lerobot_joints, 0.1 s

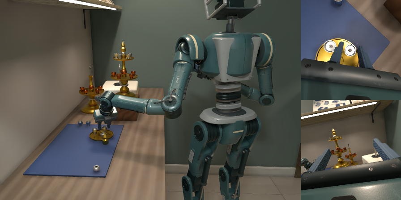R joints 2 24 -53 133 -18 -3 -146, 305 75 306, 46 80 38, 87 -50 1, 110. L joints -46 26 66 97 -107 72 -46, 146 630 41, 50 5 -86, 11 -99 0, 37. Torso joints 496. Base. Camera -1060 800 577, 90 -32 -31, -33 -94 0
{"right_j1.pos": 2.0, "right_j2.pos": 23.6, "right_j3.pos": -52.6, "right_j4.pos": 133.4, "right_j5.pos": -17.5, "right_j6.pos": -2.8, "right_j7.pos": -146.3, "right_grip.pos": 100, "left_j1.pos": -46.4, "left_j2.pos": 25.8, "left_j3.pos": 65.8, "left_j4.pos": 97.1, "left_j5.pos": -106.9, "left_j6.pos": 71.6, "left_j7.pos": -46.2, "left_grip.pos": 34, "t1.pos": 495.6, "forward.pos": 0.0, "left.pos": 0.0, "turn_left.pos": 0.0}

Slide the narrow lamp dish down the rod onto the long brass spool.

{"right_j1.pos": 2.0, "right_j2.pos": 23.6, "right_j3.pos": -52.6, "right_j4.pos": 133.4, "right_j5.pos": -17.5, "right_j6.pos": -2.8, "right_j7.pos": -146.3, "right_grip.pos": 100, "left_j1.pos": -47.4, "left_j2.pos": 25.6, "left_j3.pos": 68.0, "left_j4.pos": 98.4, "left_j5.pos": -105.4, "left_j6.pos": 72.5, "left_j7.pos": -45.7, "left_grip.pos": 34, "t1.pos": 495.6, "forward.pos": -0.1, "left.pos": 0.1, "turn_left.pos": 0.0}
